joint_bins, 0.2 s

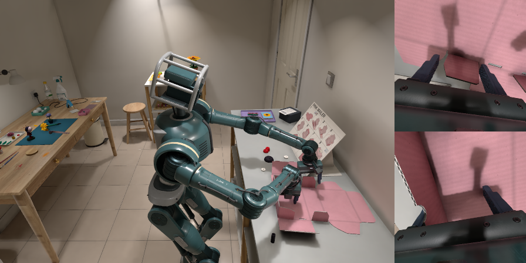R joints 72 19 -88 76 81 -72 -34, 511 -27 16, 1 21 -98, 100 0 1, 87. L joints 78 4 -86 34 76 -75 -59, 649 98 39, 15 0 -99, -99 0 -15, 80. Torso joints 378. Base. Camera 277 -982 935, -16 86 -49, 99 15 -5

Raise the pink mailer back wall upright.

128 128 128 128 128 128 128 195 128 141 127 155 125 126 143 177 128 128 128 128
